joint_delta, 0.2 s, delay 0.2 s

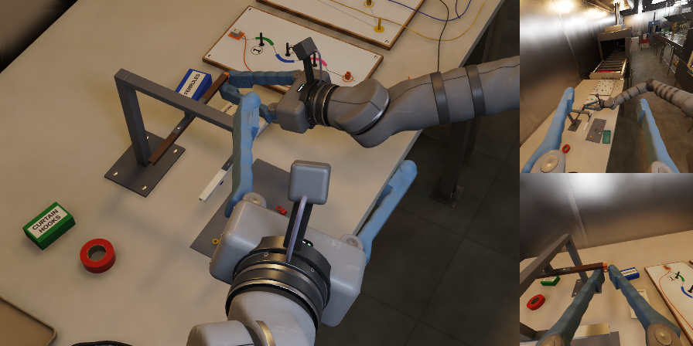R joints 78 52 -94 95 9 -38 -80, 773 -255 169, 95 19 -26, 20 -98 -1, 9. L joints 93 30 -22 129 -124 102 -9, 356 20 603, 47 -85 -24, -87 -39 -31, 124. Camera 80 359 1142, 44 -42 -79, -74 -68 -5

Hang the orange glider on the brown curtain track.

R499497501505503491502491
